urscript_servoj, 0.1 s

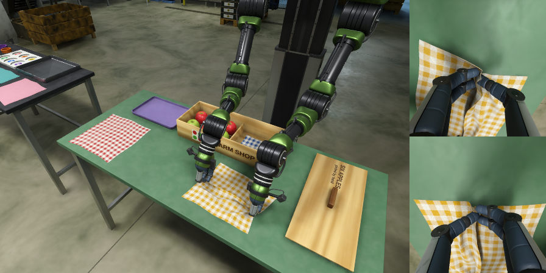R joints -13 34 63 -11 -59 -163, 723 -91 18, -2 0 -100, -100 3 2, 0, tips 0 -5 141, 12 5 144, -12 6 144. L joints -8 38 55 -8 -57 -167, 746 137 16, -4 0 -100, 100 5 -4, 0, tips 0 5 141, 12 -6 144, -12 -7 144. Torso joints 638. Base. Camera 1264 244 772, -65 -41 -64, -53 85 0
servoj([-0.2276, 0.5996, 1.0918, -0.1952, -1.0329, -2.8383]) # right
rq_move(255) # right
set_thumb([0.000, -0.005, 0.141]) # right
set_index([0.012, 0.005, 0.144]) # right
set_middle([-0.012, 0.006, 0.144]) # right
servoj([-0.1427, 0.6717, 0.9663, -0.1367, -0.9922, -2.9136]) # left
rq_move(255) # left
set_thumb([0.000, 0.005, 0.141]) # left
set_index([0.012, -0.006, 0.144]) # left
set_middle([-0.012, -0.007, 0.144]) # left
set_torso([0.638])
set_base([0.000, 0.000, 0.0000])

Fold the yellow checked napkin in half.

servoj([-0.2277, 0.6025, 1.1474, -0.1890, -1.0903, -2.8511]) # right
set_thumb([0.000, 0.009, 0.134]) # right
set_index([0.012, -0.006, 0.138]) # right
set_middle([-0.012, -0.006, 0.139]) # right
servoj([-0.1427, 0.6704, 1.0258, -0.1320, -1.0489, -2.9227]) # left
set_thumb([0.000, -0.008, 0.134]) # left
set_index([0.012, 0.004, 0.139]) # left
set_middle([-0.012, 0.004, 0.138]) # left
set_base([0.000, 0.000, 0.0003])
